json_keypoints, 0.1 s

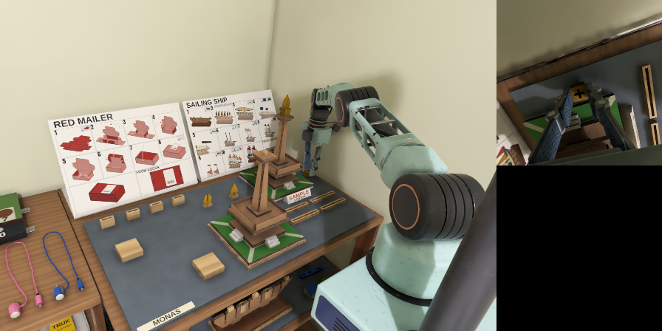R 618 -379 52, 0 0 -100, -100 7 0, 27. Base. Camera -141 525 674, 69 -55 -48, -59 -81 8
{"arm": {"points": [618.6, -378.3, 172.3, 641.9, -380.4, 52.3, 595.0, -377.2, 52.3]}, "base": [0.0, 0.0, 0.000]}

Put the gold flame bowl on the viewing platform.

{"arm": {"points": [603.1, -378.1, 201.3, 624.6, -380.2, 81.3, 581.0, -377.2, 81.3]}, "base": [0.0, 0.1, 0.000]}
